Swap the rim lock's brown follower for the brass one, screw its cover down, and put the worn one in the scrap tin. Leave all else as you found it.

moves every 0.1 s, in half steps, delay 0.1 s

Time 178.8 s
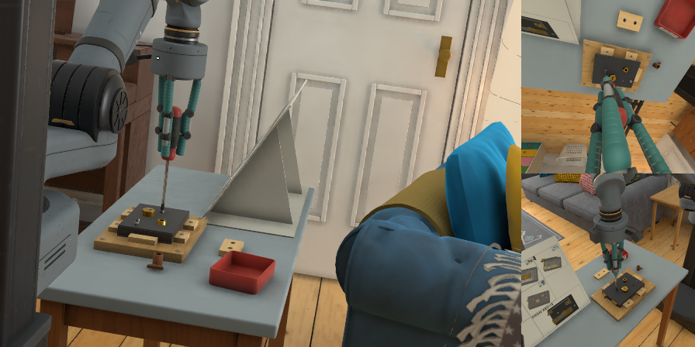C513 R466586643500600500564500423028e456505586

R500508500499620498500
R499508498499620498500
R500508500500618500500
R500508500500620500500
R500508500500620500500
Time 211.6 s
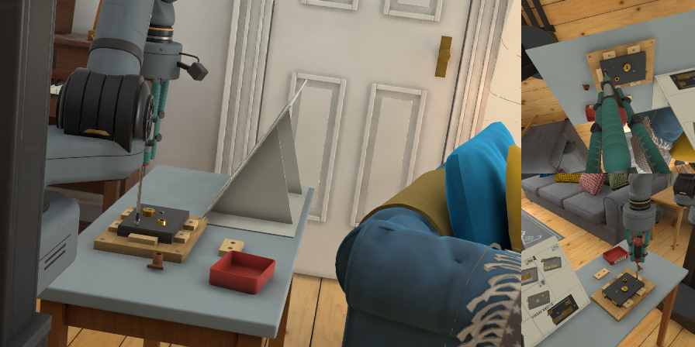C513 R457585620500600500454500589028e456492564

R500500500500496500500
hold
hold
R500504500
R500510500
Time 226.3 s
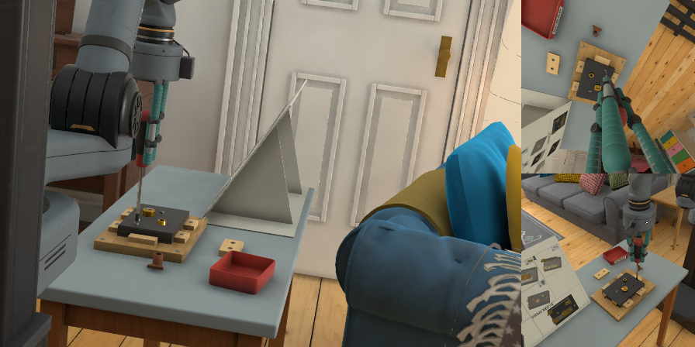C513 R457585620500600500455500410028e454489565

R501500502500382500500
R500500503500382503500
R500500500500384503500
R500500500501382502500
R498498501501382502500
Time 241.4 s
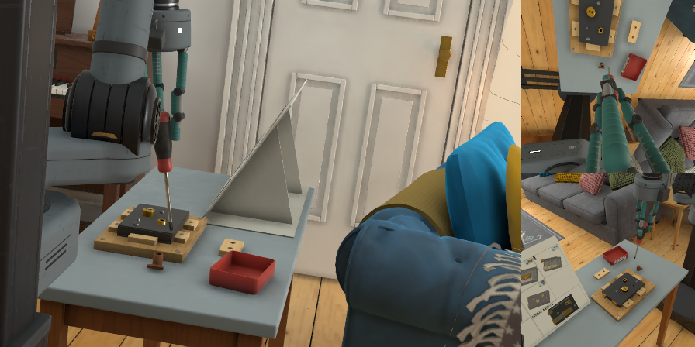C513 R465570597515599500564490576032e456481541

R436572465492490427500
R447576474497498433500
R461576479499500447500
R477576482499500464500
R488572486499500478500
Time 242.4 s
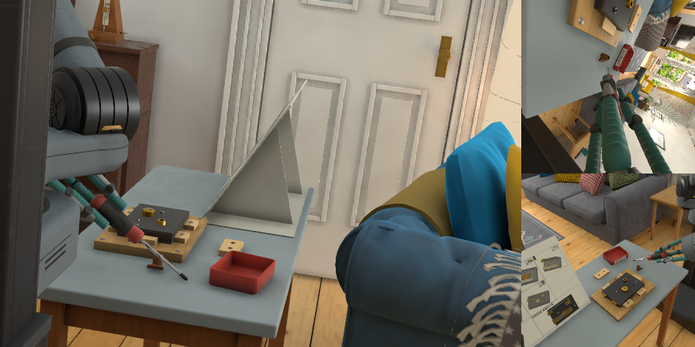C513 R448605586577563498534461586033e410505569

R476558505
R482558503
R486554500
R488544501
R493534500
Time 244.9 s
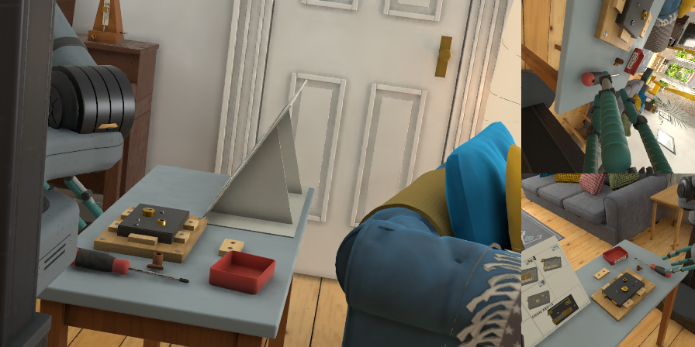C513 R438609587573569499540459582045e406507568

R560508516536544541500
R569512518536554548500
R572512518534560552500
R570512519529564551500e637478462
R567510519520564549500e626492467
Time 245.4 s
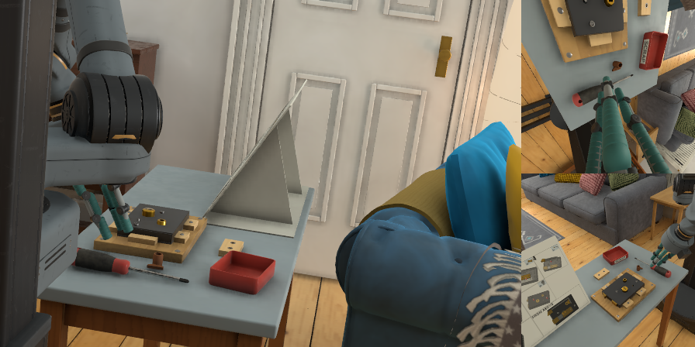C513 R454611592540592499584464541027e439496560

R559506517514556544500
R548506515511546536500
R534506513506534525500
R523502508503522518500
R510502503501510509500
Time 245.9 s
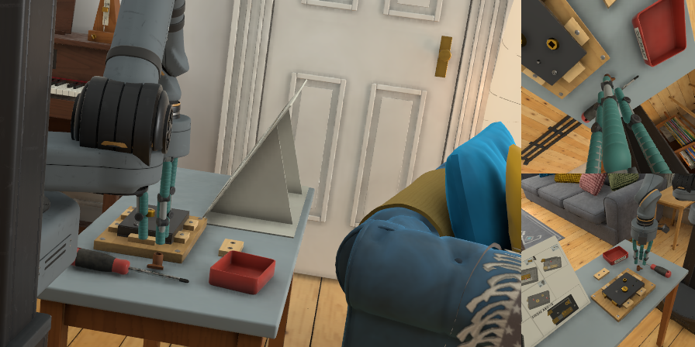C513 R469612596504600500600496492027e465496556

hold
R497500500500500500500
hold
R500500500
hold
hold
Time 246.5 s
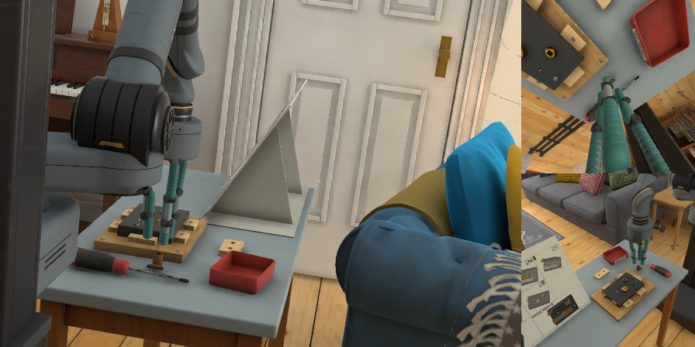C513 R470613596500600500599500487027e467496555

R500524500
R500546500
R501546502
R500534500500500500473
R500518500
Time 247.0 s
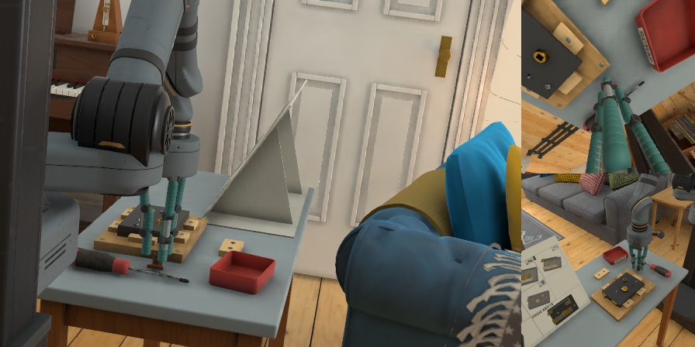C513 R470621597500600500599500488027e468500559

R500506500
hold
hold
hold
hold
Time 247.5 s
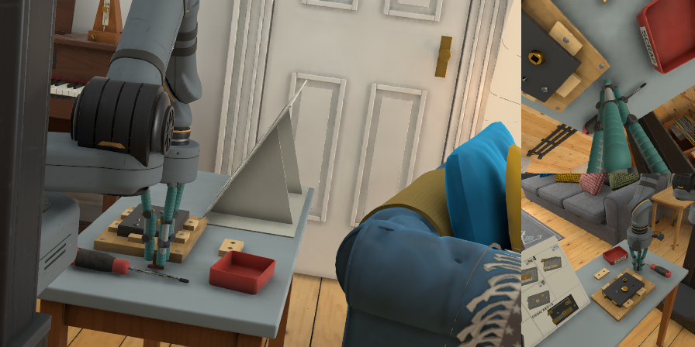C513 R470623596500600500599500487016e468502561

hold
R500472500
R502446499
R510438497
R525448497
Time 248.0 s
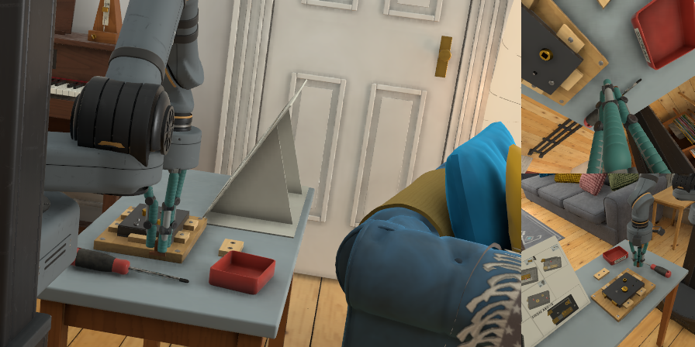C513 R470615596500600500599500487015e467498557

R545470495
R566490493
R586502490
R601504487
R596504486
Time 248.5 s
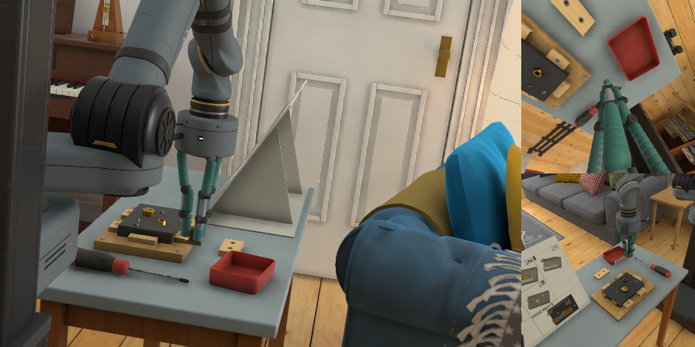C513 R488610594500600499599500487015e475496552

R578504489
R554502494
R534502496
R519500499
hold
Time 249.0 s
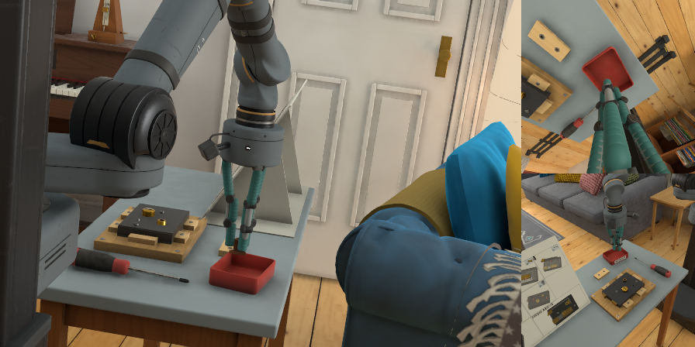C513 R504610592500600500599500487015e485498551

hold
hold
hold
R507518503
R511536505
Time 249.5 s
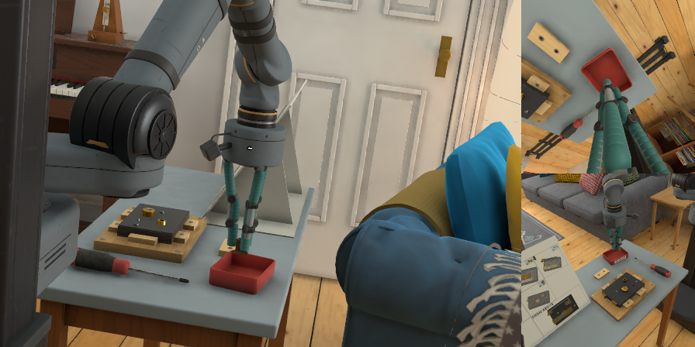C513 R505611592501600500599499487015e485499551

R508542504
R504538502
R503530500
R502522499
hold
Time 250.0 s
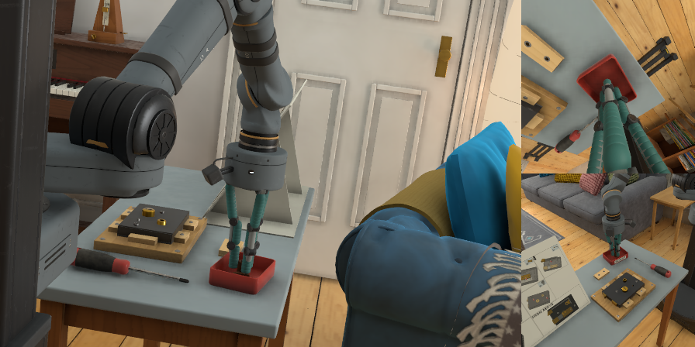C513 R506621593500600500599500488015e488504555

R500502500
hold
hold
R500500500501500502519
hold
R500500500500500500500
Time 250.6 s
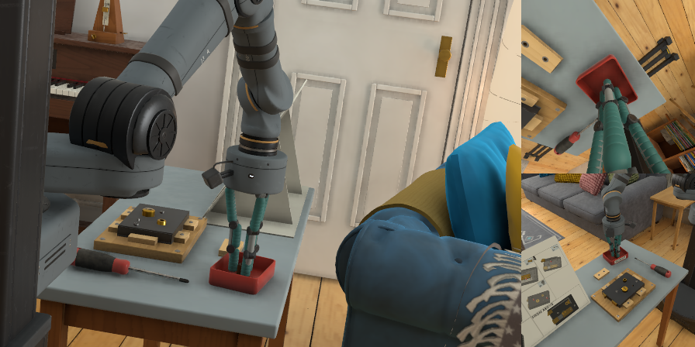C513 R506621593500600500599500487017e489505555

hold
hold
hold
R500494500
R500470500e495488482
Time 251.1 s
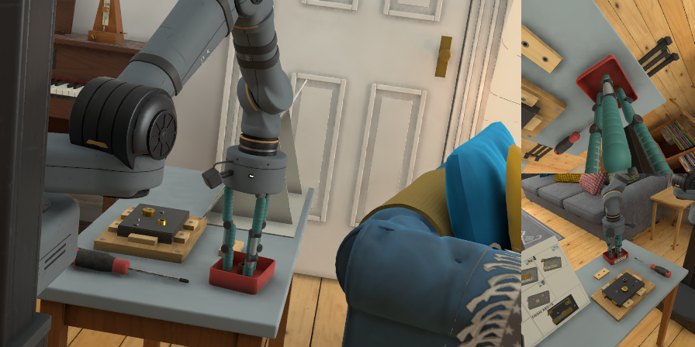C513 R506621593500600500599500488034e489505555

R500440500500500500526
R500412500
R498400501
R498406501
R500418500
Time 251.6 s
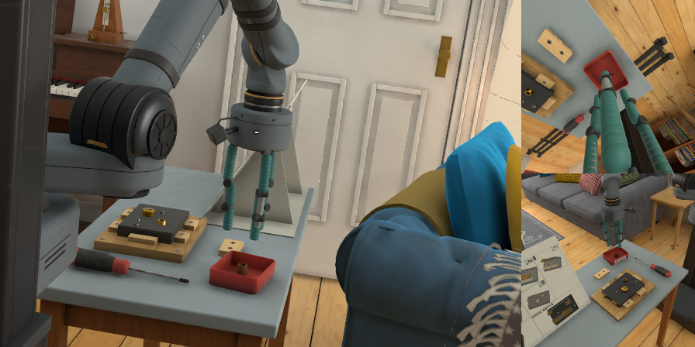C513 R506601593500600501599500487055e485496548

R500440500
R500464500
R501482502
hold
hold
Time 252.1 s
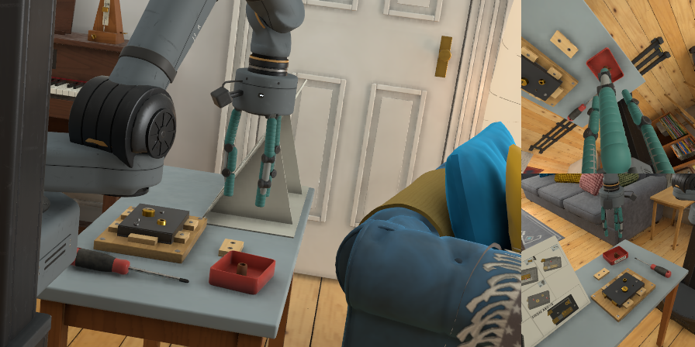C513 R506589593500600500599500488060e482491544

hold
hold
hold
hold
hold
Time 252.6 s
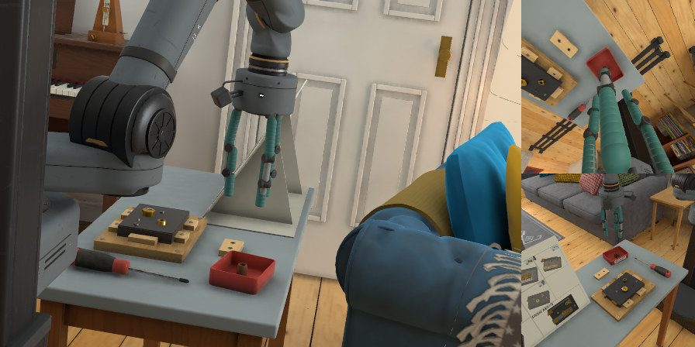C513 R506589593500600500599500487060e482491544

hold
hold
hold
hold
hold
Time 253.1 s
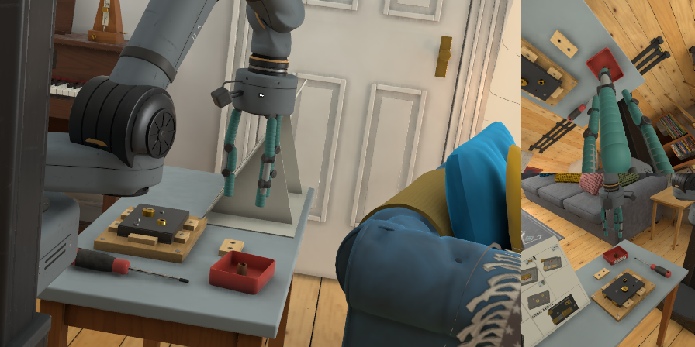C513 R506589593500600500599500487060e482491544

done
